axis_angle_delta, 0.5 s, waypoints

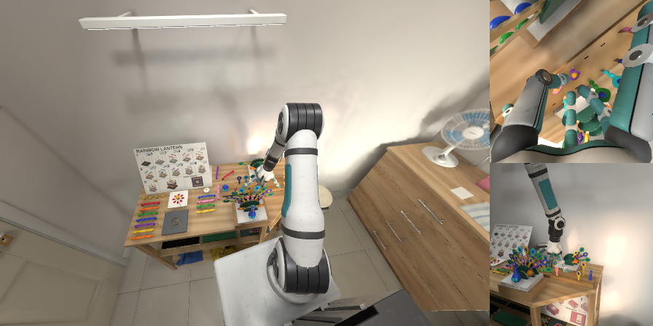R 551 -120 99, 9 19 -98, 98 -18 5, 22, tips 0 -19 147, 113 -37 129, 11 15 146, -12 15 147, -111 -36 131. Base. Camera 18 160 938, 63 -22 -74, -32 -95 0

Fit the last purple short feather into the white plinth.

position: 0.6 1.5 -4.3; gripper: 2.1; thumb: 0.0 0.0 0.0; index: 0.0 0.0 0.0; middle: 0.0 0.0 0.0; ring: 0.0 -0.1 0.0; little: -0.2 -0.1 -0.2
base: 0.0 0.0 0.0
